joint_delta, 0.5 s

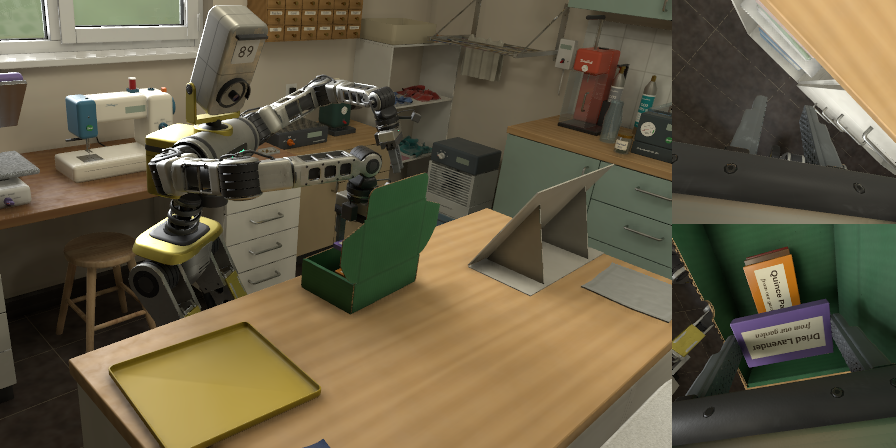R joints 108 32 -100 82 -74 92 -16, 501 -158 117, -1 0 -100, 91 -42 -1, 87. L joints 129 61 -114 102 -83 81 41, 488 316 171, 34 2 -94, 5 -100 0, 34. Torso joints 379. Base. Camera 831 -1465 756, -26 88 -40, 95 31 8

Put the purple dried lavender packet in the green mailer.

R492463504464497495502491 B500500500
